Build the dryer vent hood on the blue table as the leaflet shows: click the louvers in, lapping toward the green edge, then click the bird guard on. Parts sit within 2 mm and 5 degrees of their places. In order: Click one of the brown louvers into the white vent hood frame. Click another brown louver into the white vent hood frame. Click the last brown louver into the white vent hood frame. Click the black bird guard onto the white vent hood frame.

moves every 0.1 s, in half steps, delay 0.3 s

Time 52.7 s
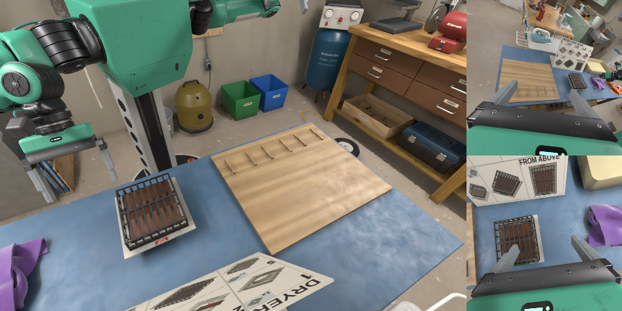C545 R420602320521588459411500455110e315561336 L537544444505551414404480482110e540566570

hold
hold
hold
hold
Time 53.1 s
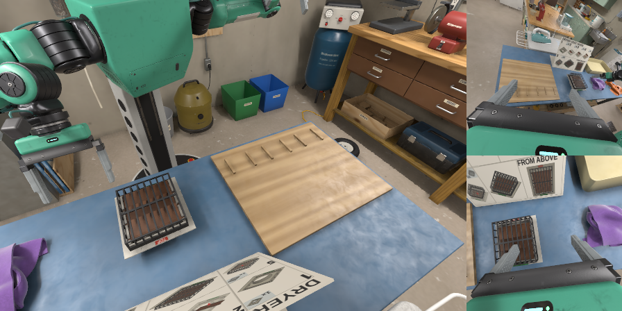C545 R419602319521589458411500455110e315561337 L537544444505551414404479482110e540566570

hold
hold
hold
hold
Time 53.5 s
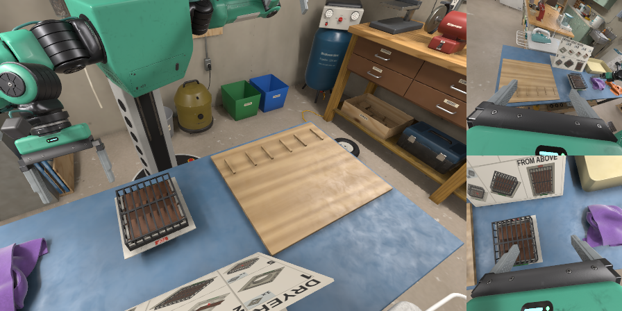C545 R419602319521588458411500455110e315561337 L537544444505551414404479482110e540566570

hold
hold
hold
hold
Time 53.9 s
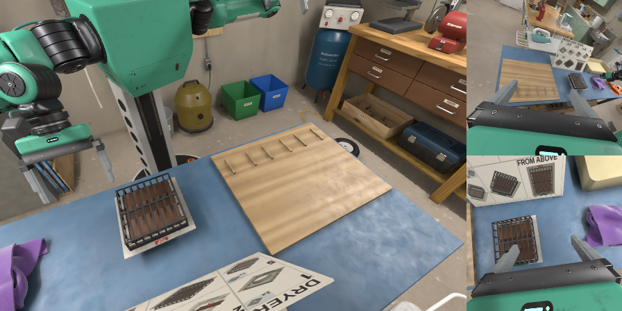C545 R419602319521588458411500455110e315561337 L537544444505551414404479482110e540566570

done
